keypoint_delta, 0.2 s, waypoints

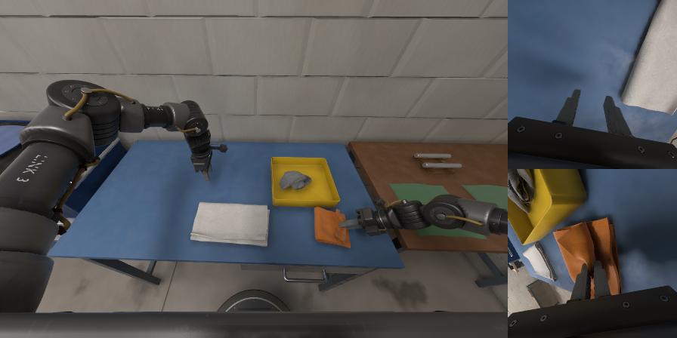R 348 635 275, -64 75 16, 73 66 -17, 7. L -200 565 480, 0 100 -1, -1 -1 -100, 40. Base. Head 0 48. Camera 1514, 0 74 67, 100 0 0

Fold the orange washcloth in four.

R499500500503503499496497501 L499500500 B500500500
